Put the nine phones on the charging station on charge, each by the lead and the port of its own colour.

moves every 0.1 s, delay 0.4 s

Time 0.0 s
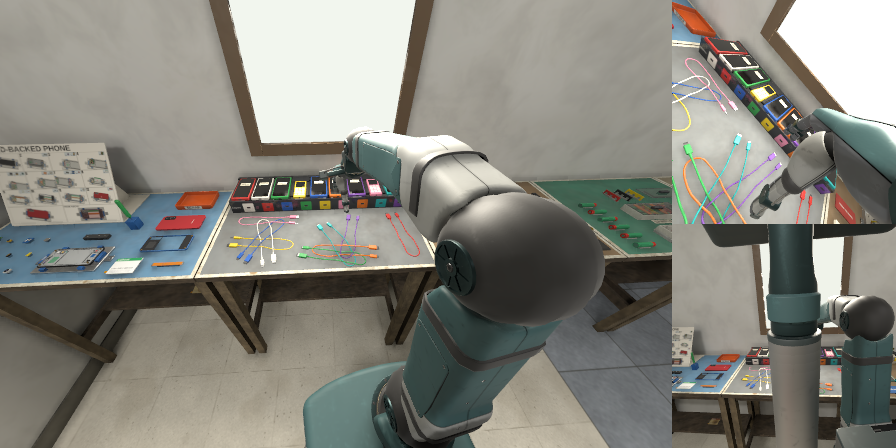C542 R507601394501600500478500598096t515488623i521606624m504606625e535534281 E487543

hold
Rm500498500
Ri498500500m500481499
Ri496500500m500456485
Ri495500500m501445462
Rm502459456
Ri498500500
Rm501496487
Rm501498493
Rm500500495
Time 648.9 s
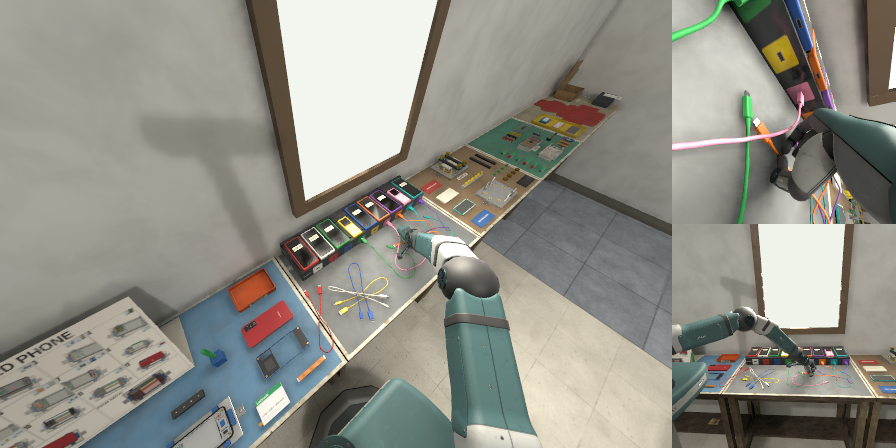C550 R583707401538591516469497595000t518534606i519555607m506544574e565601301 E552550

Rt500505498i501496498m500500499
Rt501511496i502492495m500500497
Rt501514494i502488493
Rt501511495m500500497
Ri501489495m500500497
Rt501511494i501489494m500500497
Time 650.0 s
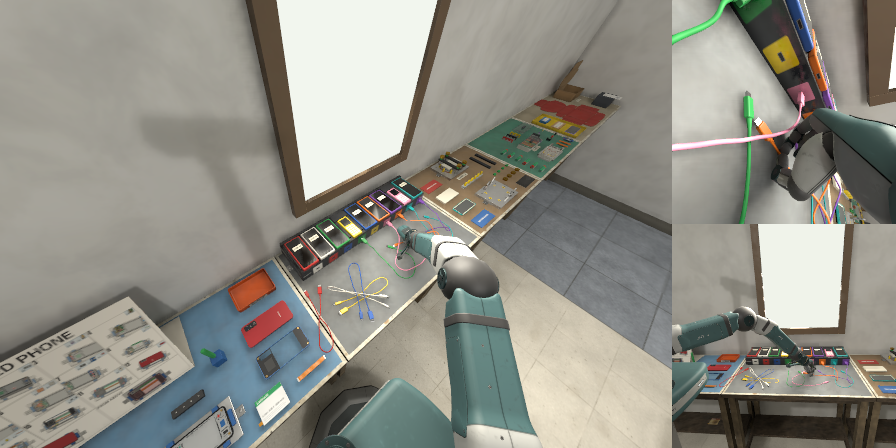C550 R583707401538591516469496595000t518538605i519551606m506544568e565601301 E552550

R520499503498504501500m500501498
R524500505499506502500t502514492i503487492m500501498
R526500505499508504500m500501499
R526500504498510506500t502513493i503489493
R525500502498513508500
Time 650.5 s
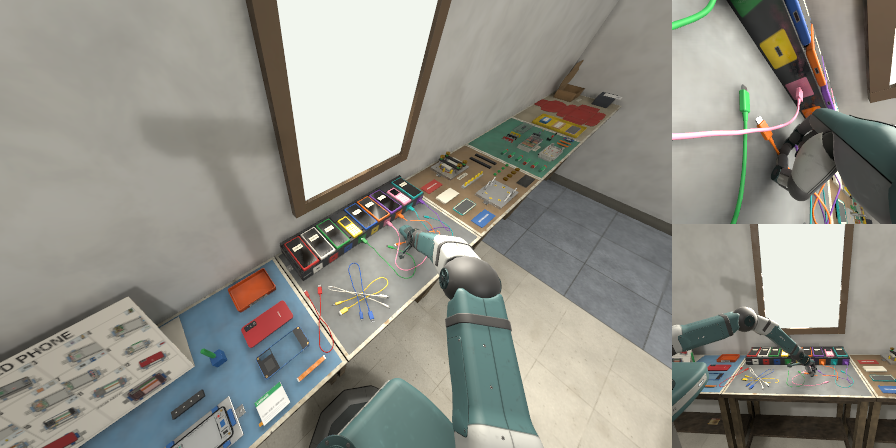C550 R588707401537592512473498596000t518538606i519550607m507544564e567602301 E552550

R522501499498514510500i503488492
R518502498498513509500t501509495i502492495
R514504498499510507500t501507496i501494496
R508504499500506504500t500503498i500499498m500500502
Rt500496500i499508500m500499504
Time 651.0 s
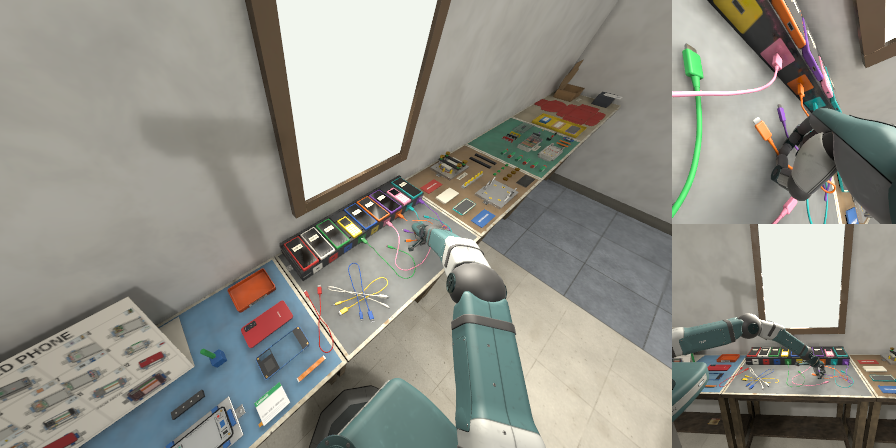C550 R600707402525597502493499600000t518538607i519550608m507545563e573608300 E552550

Rt500492501i498514500m500499509
Rt500490502i498515501m500499506
R500502499t500491503i498513502
Rt500493501i499509502m500500502
Rt500494501m500500504
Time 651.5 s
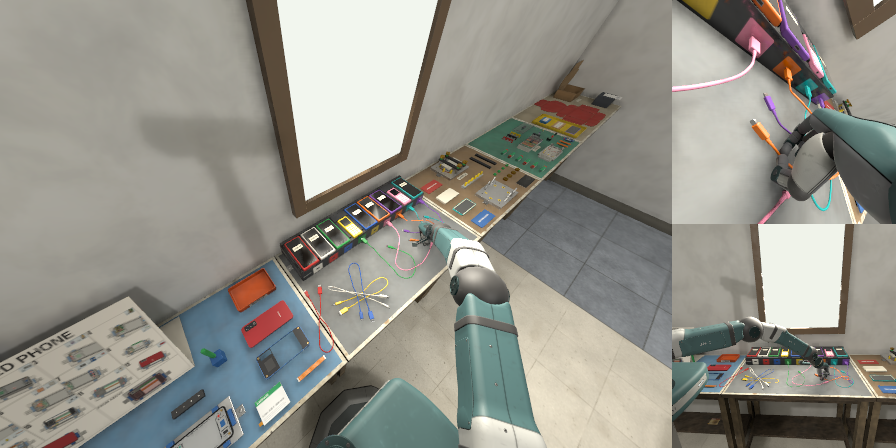C550 R602708402521598501501499600000t518536605i519555606m507544567e575610300 E552550

Rt500499500i500502501
Rt501507498i501494499m499500500
Rt501513495i501489496m500500497
Rt501515494i502487494
Rt501510496i502491496m500500497
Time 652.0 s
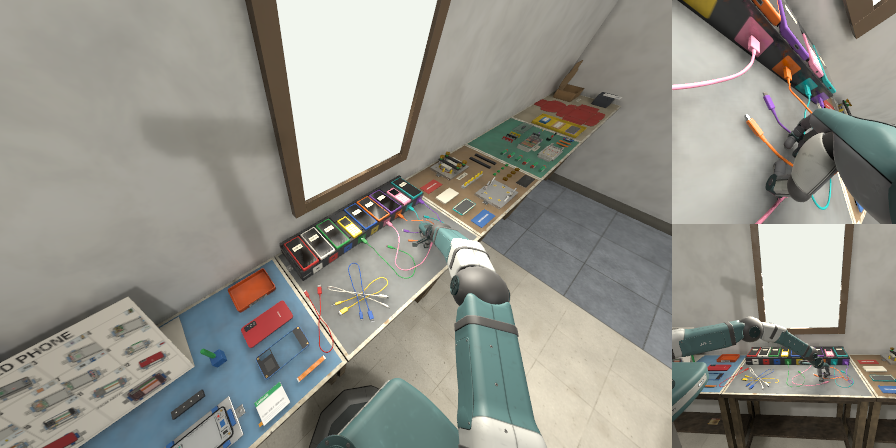C550 R602708402521598501501499600012t517528606i518567607m507543574e575610300 E552550

Rt499491504i498508505m500500502
R500497500t499486506i498511506
R500491500t499485505i498512506
R500482499t500494502i498509504m500500502
R499469496t500500499i500501501
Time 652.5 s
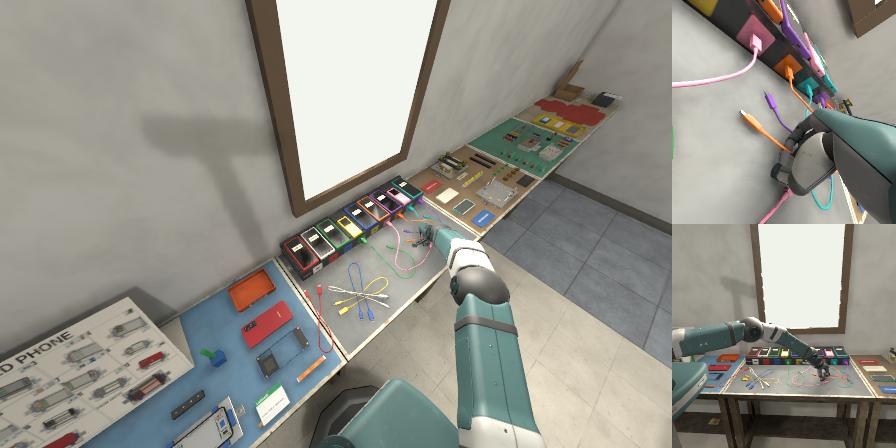C550 R602708401521598501501499600000t518537604i519558605m506543572e575610300 E552550

R496462490i500497499
R491462483500499500500t500502499
R485470475500498500500t500501500
R478484465500498500500i500499499
R472496457500497500500
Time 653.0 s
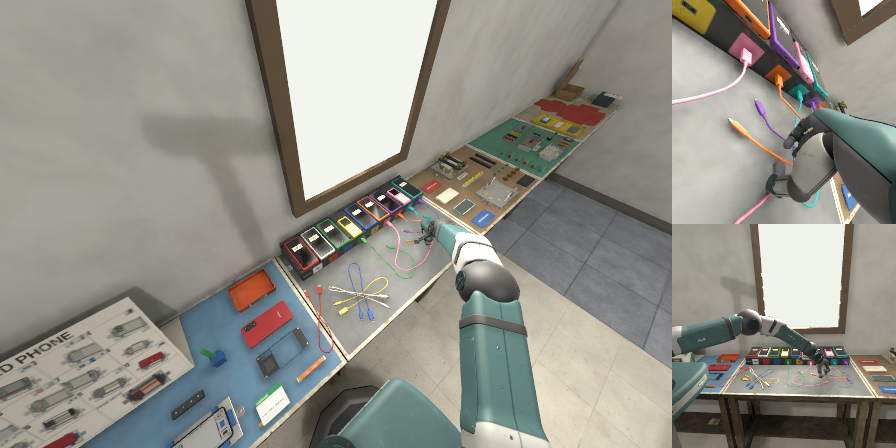C550 R602697399521598501501499600012t518529606i517567609m506543574e574598298 E552550

R470501454499497500500
R471502454499497500500
R471502454499497500500
R474502461499497500500
R485501479
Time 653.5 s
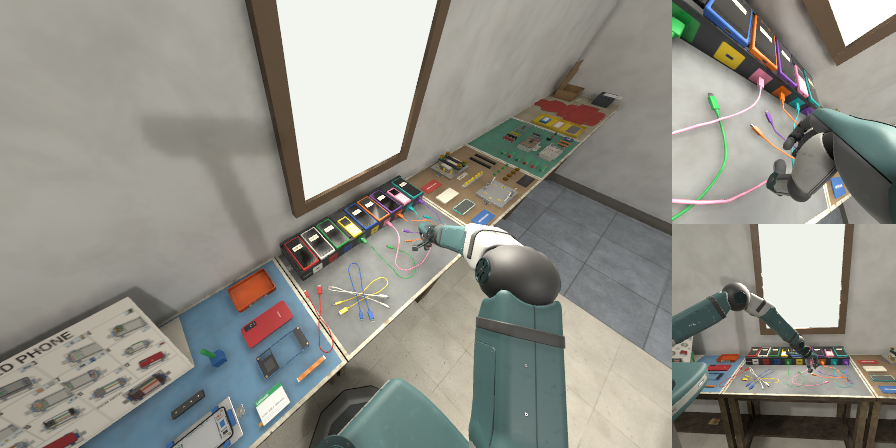C550 R590689381521598503496498600010t518530606i517565608m506543574e569575290 E552550

R495501494
hold
hold
R508501506501495495500i500499500
R516502513502491490500t500505498i501494498m500500498
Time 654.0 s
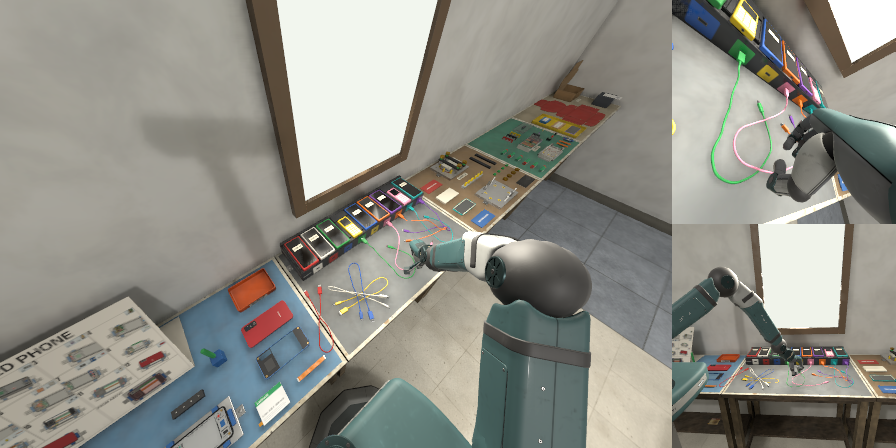C550 R580690366521598503493499600010t518530606i517565608m506543574e565566285 E552550

R521503517503489488500t500502499i500497499m500501500
R521502517504489487500t500500501i500500501
R522502517504490487500i500502501m500500501
R523501518505491486500
R524503518506491486500t500499500i500501500
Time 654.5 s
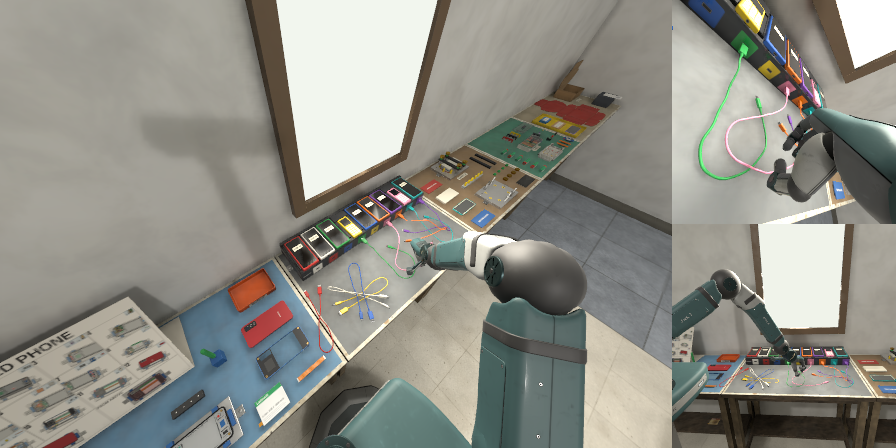C550 R586690371531595508482498598005t518532605i518561607m506543573e567569287 E552550

R524503518506492486500
R525502518507493486500
R524502517507494487500
R515502511505496491500
R506501504
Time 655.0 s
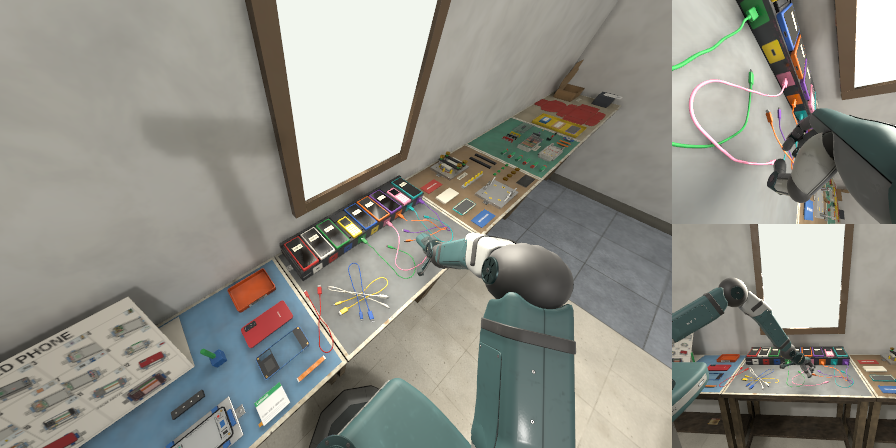C550 R598691381551583522465496594008t518530606i518564608m506543574e571577291 E552550

hold
hold
R499512498
R497524497
R496530497
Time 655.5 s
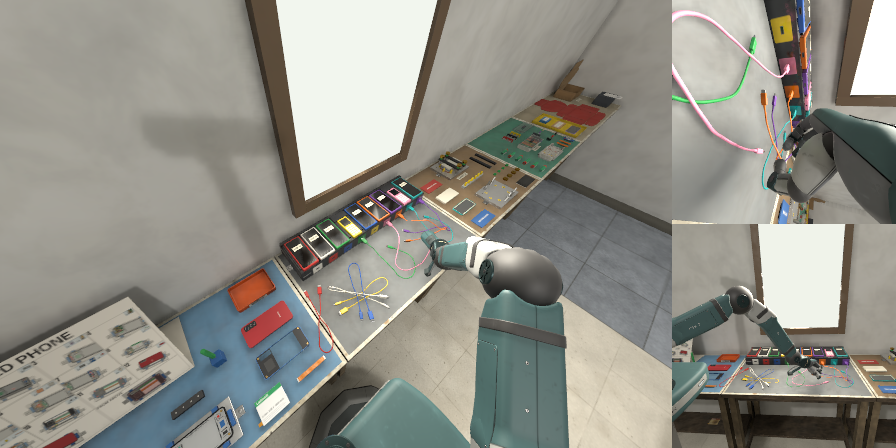C550 R605692386560574531459495591008t518530606i518564608m506543574e573582293 E552550

R497528497
R498520498
R499512499
R499507499
R499506500
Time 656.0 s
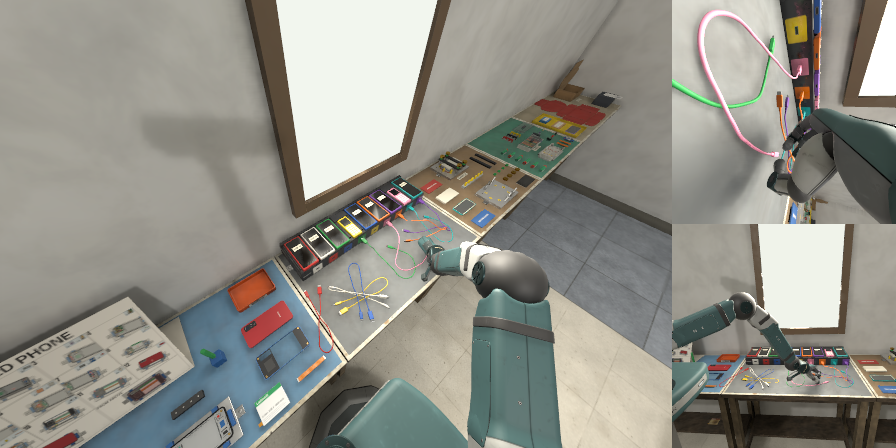C550 R604702384559574531459495591008t518530606i518564608m506543574e574589295 E552550

R500504500
hold
hold
Rt501504501i500495500
R500503500
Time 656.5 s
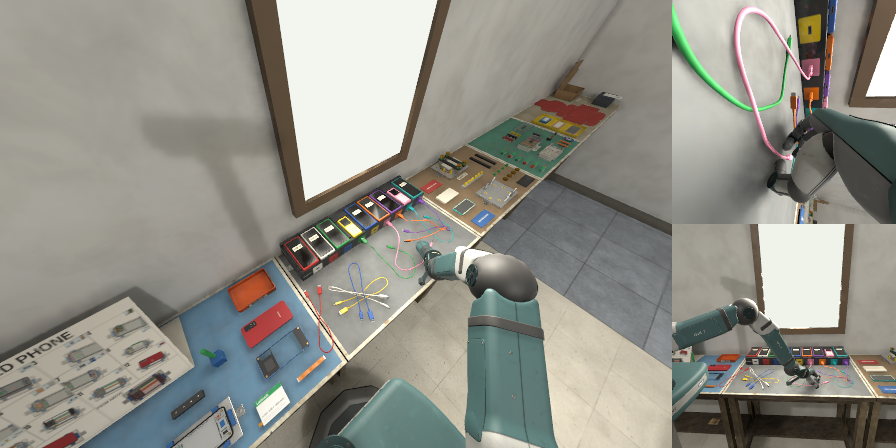C550 R604706384559574531459495591008t517530606i518564608m506543574e574593297 E552550

R500504500i501495500
Rt501503500i501495500
R500505499i501495500
R500506499499500500500t501498500i501495500
Rt501496500i501495500
Ri500495500
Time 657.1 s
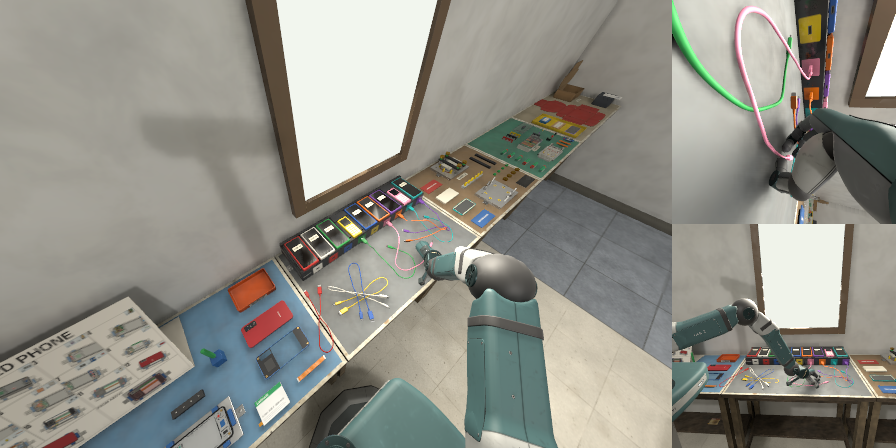C550 R604706385559574531459495591003t517534606i518560608m507543574e574593297 E552550

Ri500495500
Ri500494499
Rt500502500i500497499
Rt501508497i502492495m500500498
Rt501513494i502488492m500500497
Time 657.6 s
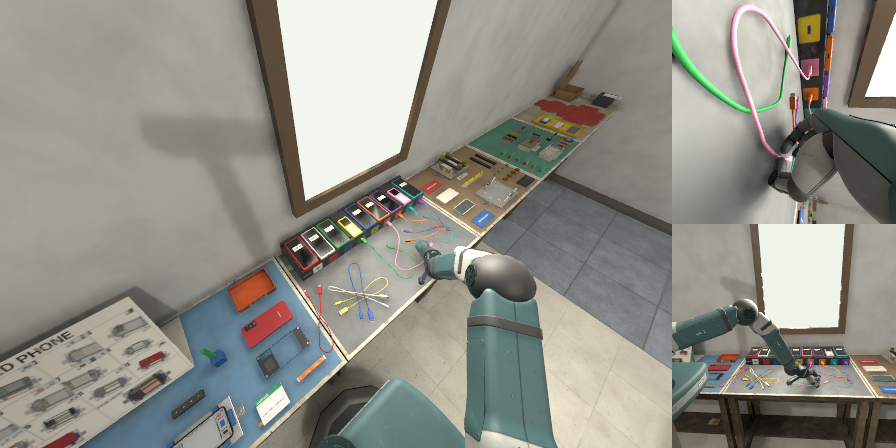C550 R604706385559574532459494591003t518532606i518556609m507543574e574593297 E552550

Rt502513494i503487492m500500497
Ri501490495m500500497
Rm500500497
Rt501510495i502489495m500500497
Rm500500497
Rt501511494i502488494m500500497
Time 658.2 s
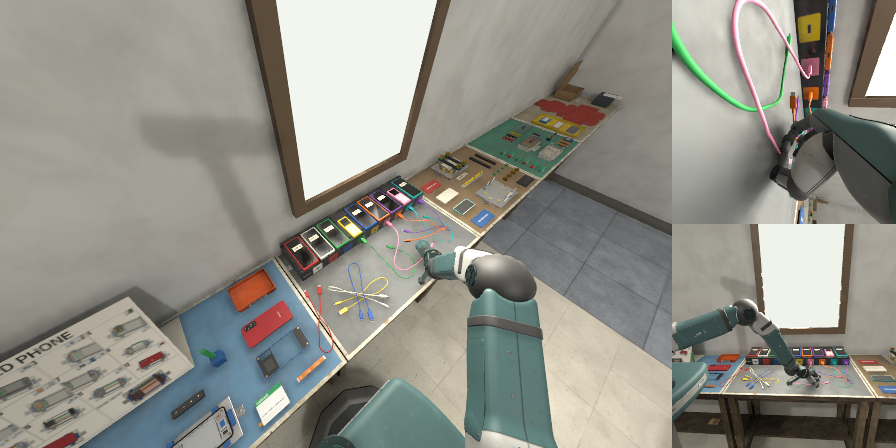C550 R604707385559574531459495591000t518538604i520551605m507543570e574593297 E552550

R500500500500500500500t502511494m500500497
R502499499t502512494m500500497
R505498497i503487492
R511496495499502500500t502514493m500501498
R518495496500503500500t501512494i502489493
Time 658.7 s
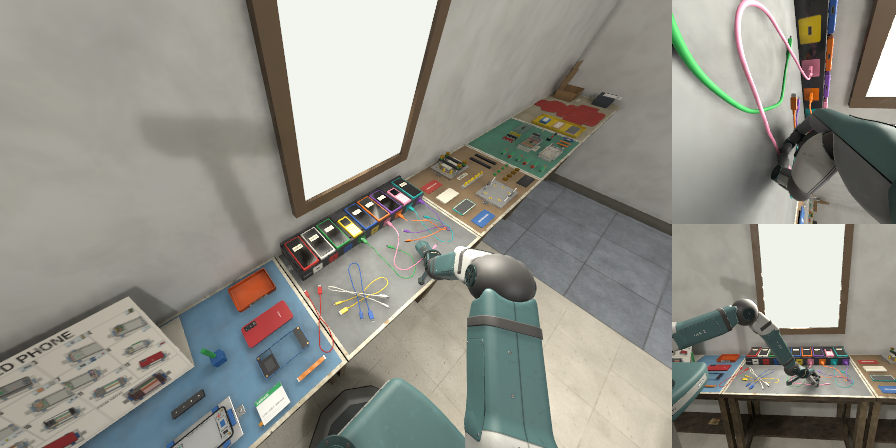C550 R603706385559574531459495591000t518538605i520551607m507544566e574593297 E552550

R522496497500503500500t501508496i502492495m500501499
R523497498500503500500t501507497i502493496m500501499
R524497499500504500500t501507496
R524497499500504500500
R524498501500503500500
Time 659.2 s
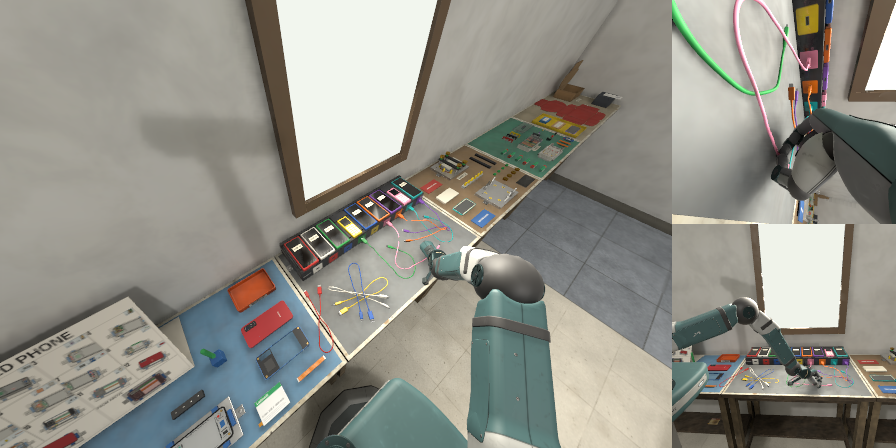C550 R610705383560574529462495592000t517538606i519550608m507545563e577591295 E552550

R523500505500503499500
R522501508500503500500
R522502510500503500500
R521502511
R520503511500502500500
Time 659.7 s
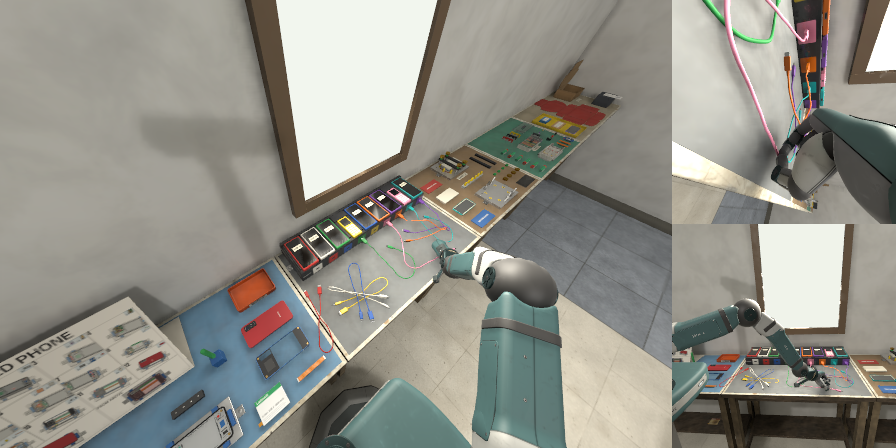C550 R623704384562574524468495595000t517538607i519550608m507545562e582593294 E552550

R520502512500502500500
R520502512500502500500
R516504510
R510506507
R505506503t501506497i501496496m500499502
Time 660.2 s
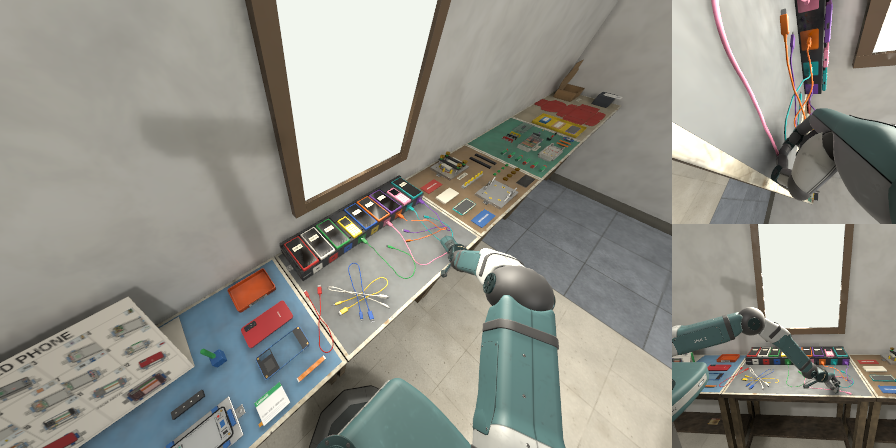C550 R633705389563575522472496596000t517538607i519550608m507545562e586601294 E552550

R502505500500500500500t501500499i500504499m500500502
Rt500493501i498512500m500497507
R501504500t500491501i498514501m499499510
Rt500489502i498514502
Rt500491502i498511501
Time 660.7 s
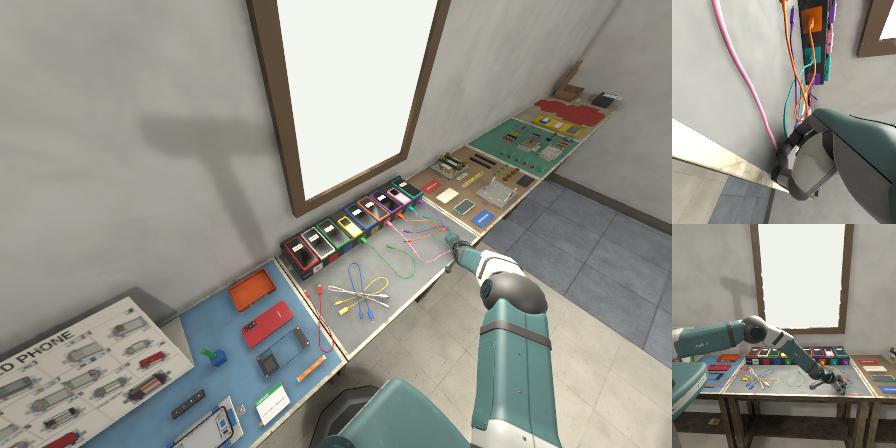C550 R638706392564574521473496596000t518538606i519551607m507545564e588607295 E552550

Rt501493502m500500502
Rt501494502
Rt501502500i501495499m500500499
Rt502509498i502488496m500500497
Rt502513495i503484493
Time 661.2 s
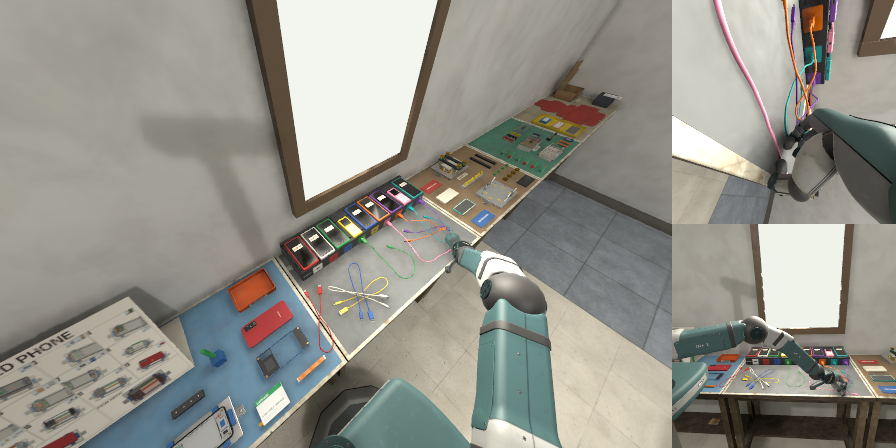C550 R638707392564574521473496596012t516529605i517569608m506543574e588607295 E552550

Rt502512496i502489495m500500497
Rt501493502i499506504m500500502
R500496500501500500500t500488504i498510505
R500489500t501485506i498511506
R498479500501500501500t501492503m500501502
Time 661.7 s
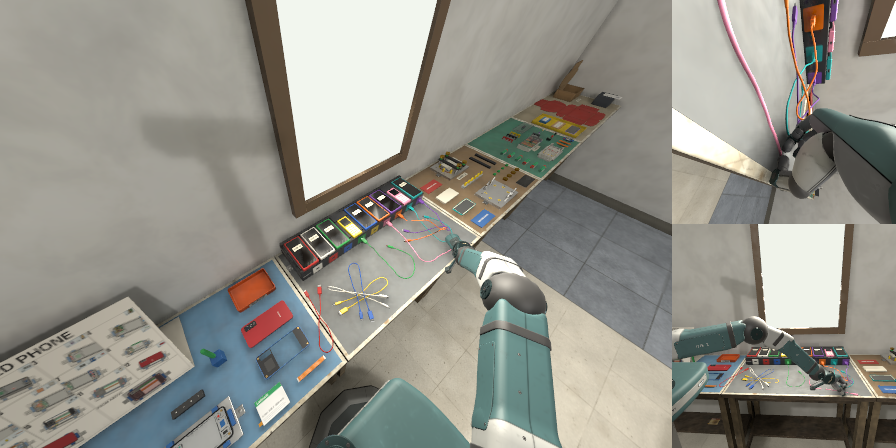C550 R638707392564574521473496596000t517540602i520555602m506543570e588608295 E552550

R493469500500501502500t500499501i500501501
R489462500499501504500t500503499i500499499m500500501
R485460499498501505500t499503499
R478466499497502509500
R467477500496504513500
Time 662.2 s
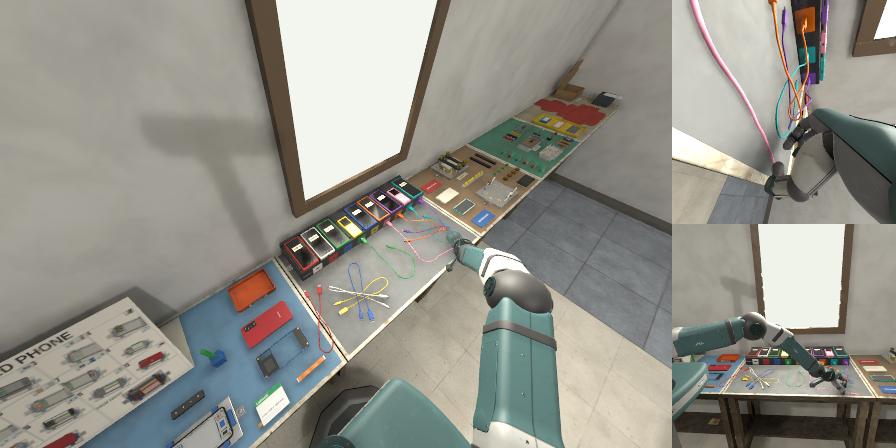C550 R636697392562575521474495596013t518527607i518566609m506544574e587600294 E552550

R461488500495506516500
R459495500495507517500
R460497500496508516500
R460498500497509516500
R462498500497510515500
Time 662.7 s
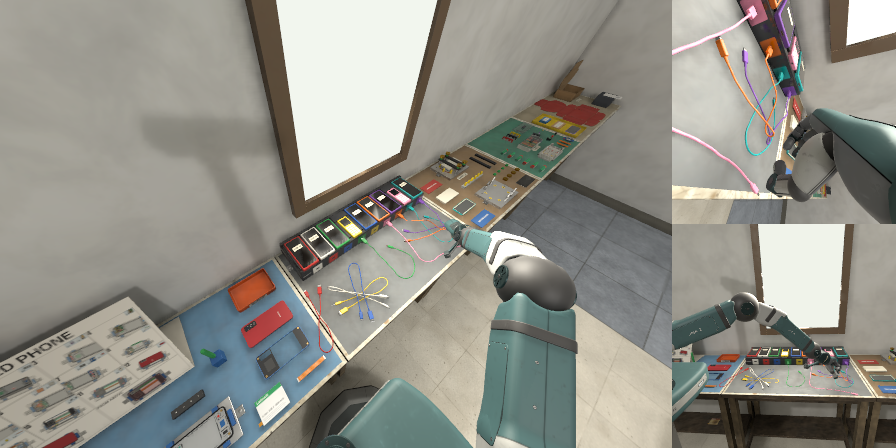C550 R623685392549586514480496598011t517529606i518565608m506543574e581585292 E552550

R463499500498511515500
R465498500499512515500
R465498500499512514500
R466498500500512514500
R466499500501512513500
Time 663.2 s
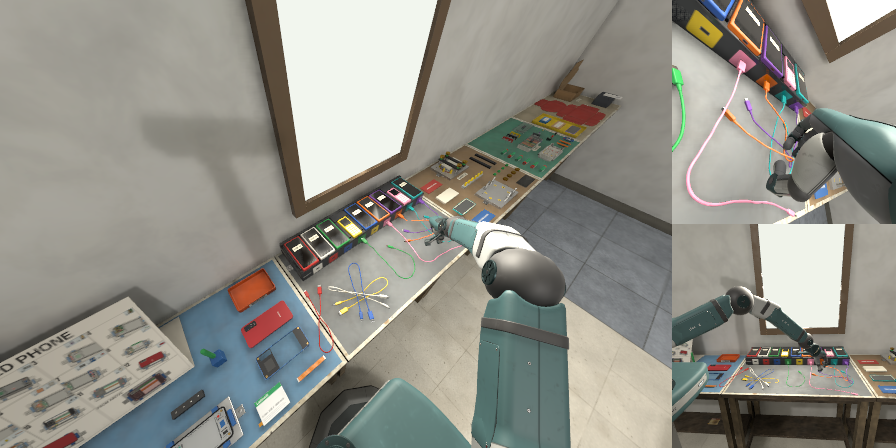C550 R602685391524597503498498600010t517529606i518565608m506543574e573581292 E552550

R475499500501510510500
R488499500
hold
R499500500
hold
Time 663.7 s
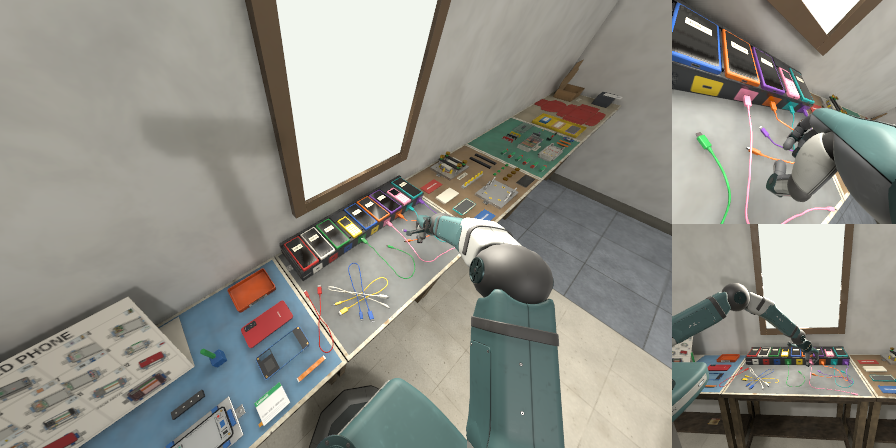C550 R584684391500600501520499598010t517529606i518565608m506543574e568579293 E552550

R500499500500500500500
hold
hold
R500499500
hold
hold
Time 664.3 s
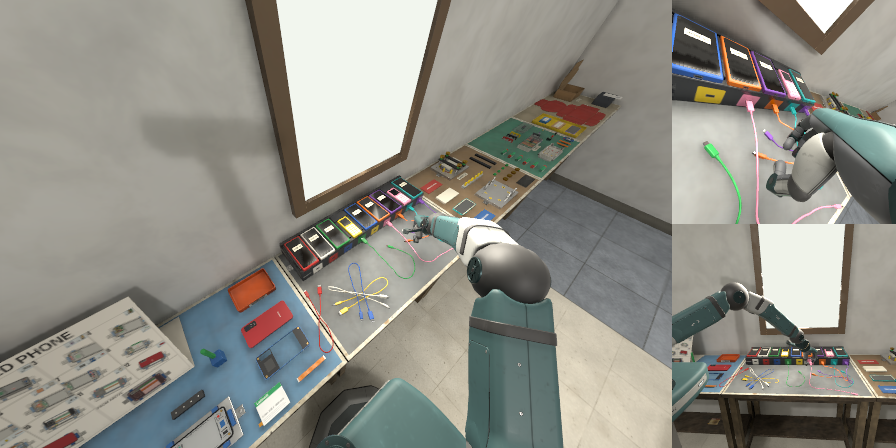C550 R584684391500600501521499598010t517529606i518565608m506543574e567579293 E552550

R498501497i500499500
R489503482500501501500t500501499i500497499
R479504466500501503500t501510496i502489495m500500498
R473505458501502503500t501504499i501495498m500500499
R473506457501501504500t502512496i502490495m500500498
R473507457500501504500t500496503i499505503m500500501
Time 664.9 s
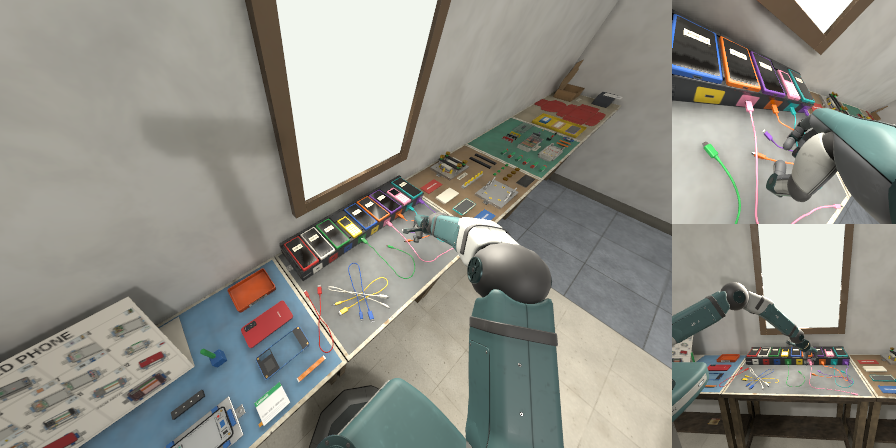C550 R583684390500600501521499598010t517529606i518565608m506543574e566576292 E552550

R472506457500501504500
R472506457500501504500t499493503
R472506457500500504500
R472506457500500503500
R472506458500499503500
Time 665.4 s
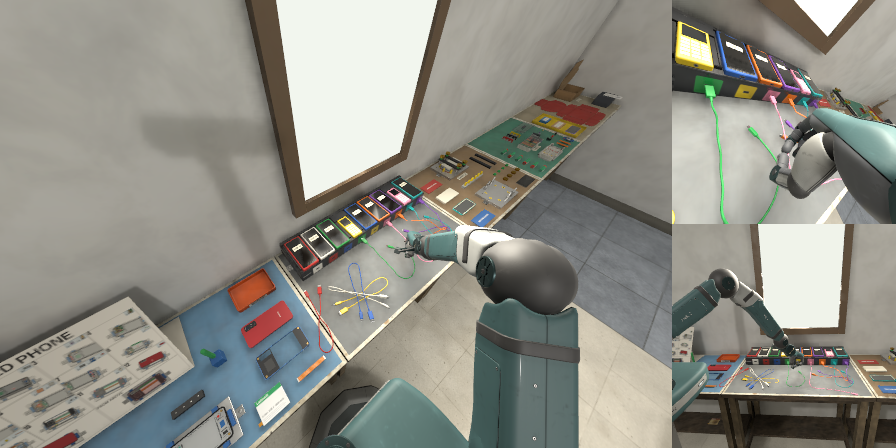C550 R568687366493600503523499597003t518534606i518560607m506543573e561564284 E552550

R472507457500499504500
R473506460500499504500
R483504475
R493501491
hold
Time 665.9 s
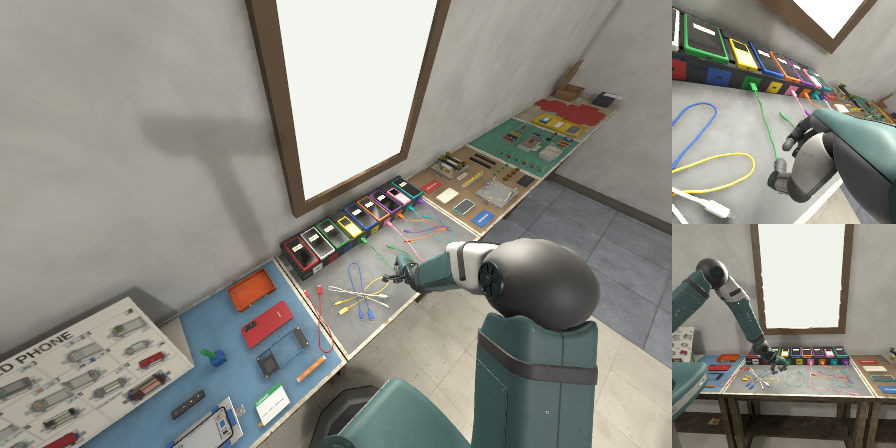C550 R553690344487599504523499597007t518531606i518562608m506543574e555558279 E552550

R499500500
hold
hold
R500501500
hold
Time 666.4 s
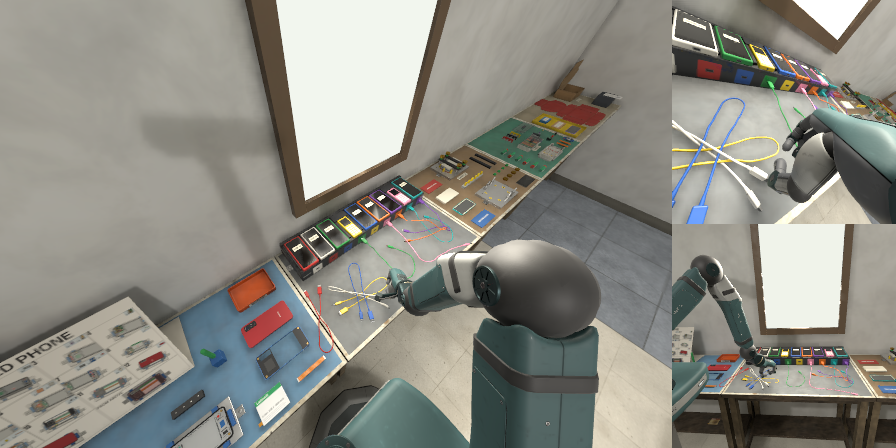C550 R549691338485599504522500597007t518531606i518562608m506543574e553557278 E552550

hold
hold
R498512498500498499500
R496523497500496498500
R496527497500496498500
R496523497500497498500
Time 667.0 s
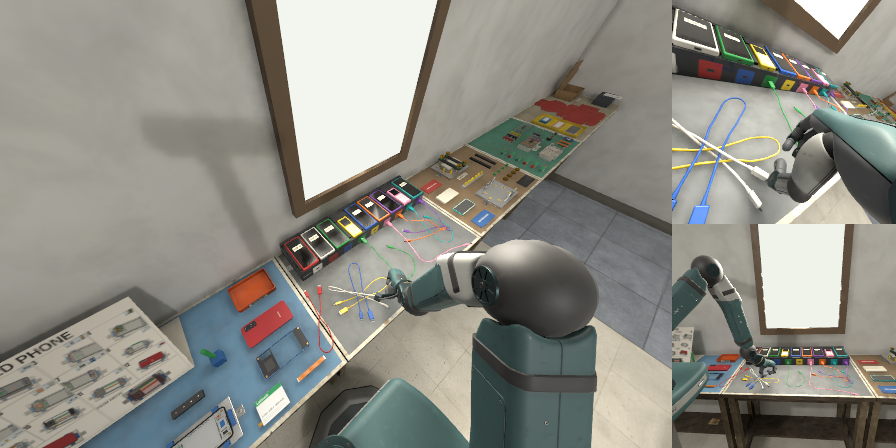C550 R548691338485599504522500597007t518531606i518562608m506543574e553557279 E552550

R498517498500498499500
R499511499
R500509500
R500508500
R500509500
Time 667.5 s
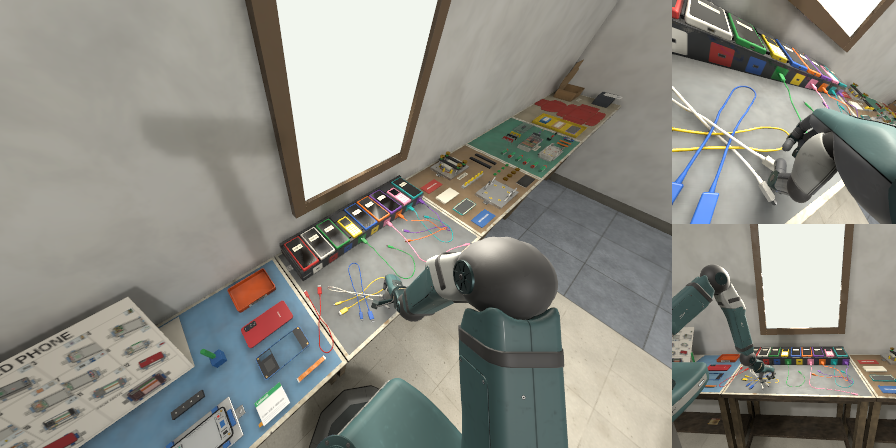C550 R547702336488599503517500599007t518531606i518562608m506543574e552565286 E552550

R500508500t500499500
R500508499
hold
Rt501497503
hold
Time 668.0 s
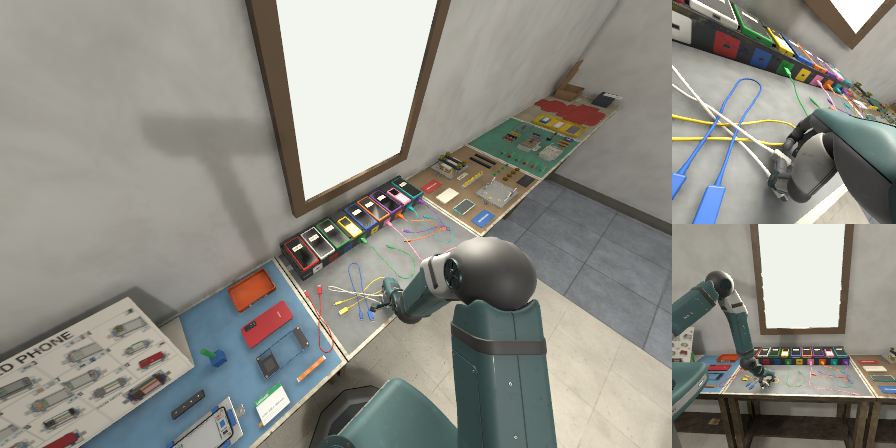C550 R547706337488599502517500599005t517533605i518562608m506543574e552568289 E552550

Rt501502503i500495500
Rt501503502
Rt501503502i500495500
Rt501502501i501495500
Rt501502501i501495500
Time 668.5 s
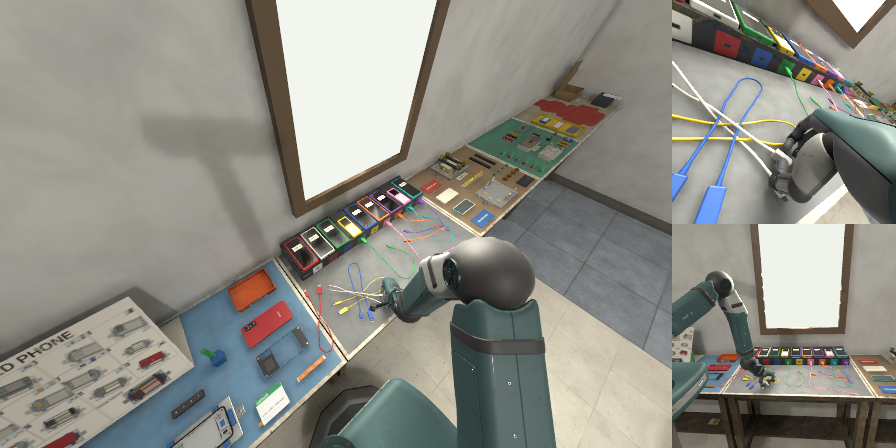C550 R546706337488599502517500599005t516532605i518562608m506543574e552568289 E552550

Rt501498501i500499500
Rt502503499i501495497m500500499
Rt502509496i502490493m500500497
Rt503514494i503487491
Rt502513494m500500497
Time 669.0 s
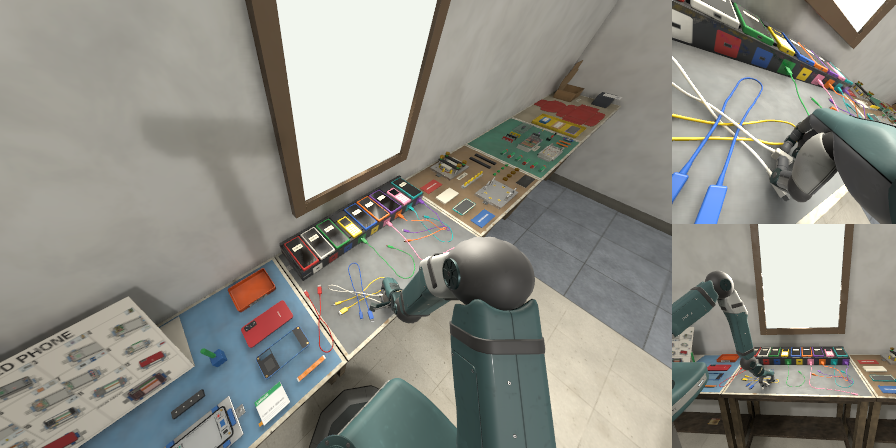C550 R546706337488599502517500599000t517535605i519556609m506543574e552568289 E552550

Rt502515493i502486491m500500497
Rm500500497
Rm500500497
Rm500500497
R501503500
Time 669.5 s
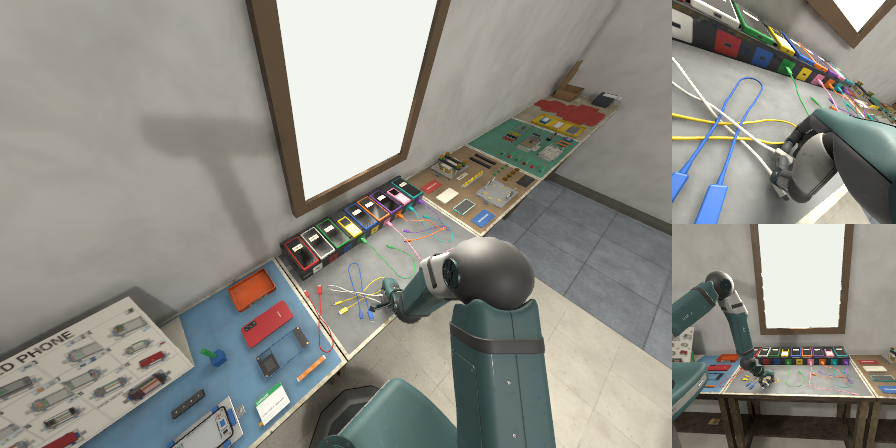C550 R547706337488599502517500599000t517536605i519555608m506543569e552568289 E552550

R501497500m500500497
R499487498502502501500
R496474495503506505500
R494465492503510508500i502485490m500501499
R493462491503511510500
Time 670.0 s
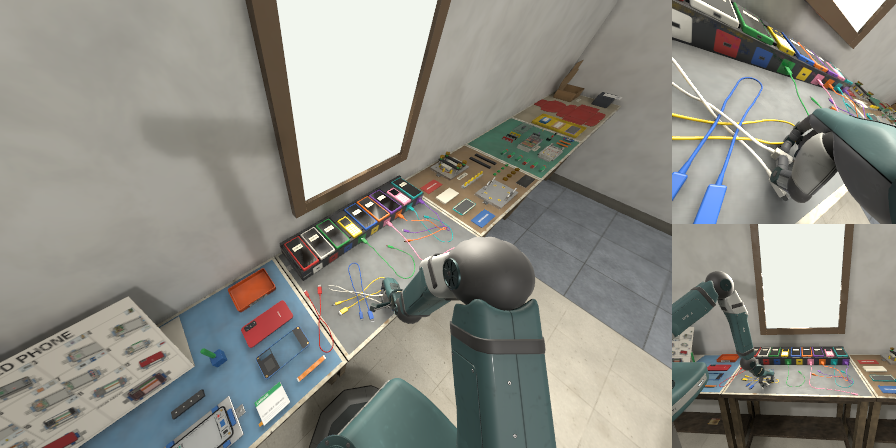C550 R547706336488599502517500599000t517536605i520555608m506543565e552568288 E552550

R494469493502510509500
R496484496501505505500
hold
hold
hold
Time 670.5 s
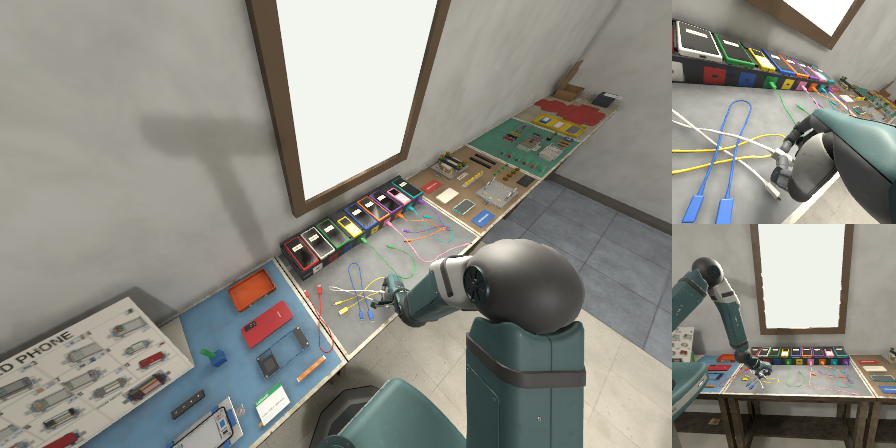C550 R544689333475596510532499595000t517536606i520555608m506544563e551555277 E552550

B497500500
B487500500
B473500499
B459500499
B448500498
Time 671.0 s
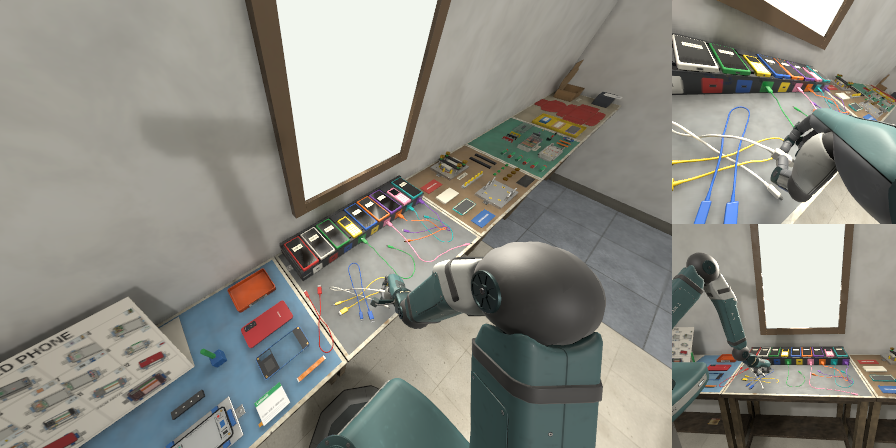C550 R543689333474596510532499595000t517536606i520555608m506544563e551555276 E552550

B440500498
B438500498
B441500498
B447500498
B457500498
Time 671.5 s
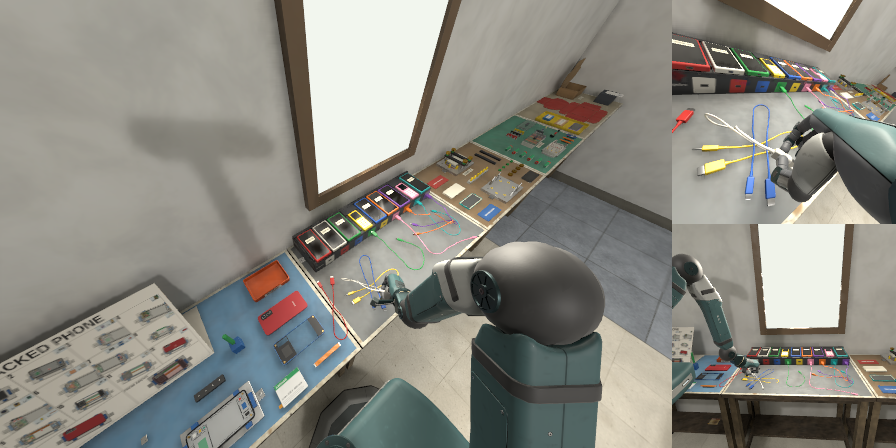C550 R543689333475596510532499595000t517536606i520555608m506544563e551555276 E552550

B470500499
R501500501 B485500500
hold
hold
hold
